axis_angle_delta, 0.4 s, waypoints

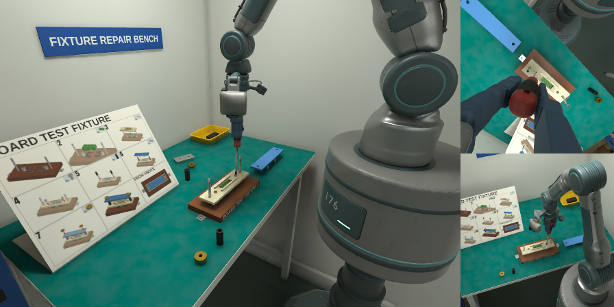R 334 -283 200, 0 0 -100, 43 90 0, 30. Base. Camera 589 408 483, -29 -85 -43, -95 32 0

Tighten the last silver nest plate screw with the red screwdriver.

position: 0.4 -0.2 -0.2; rotation: 0.00 0.00 -1.00 51.4; gripper: 2.1
base: 0.0 0.0 0.0
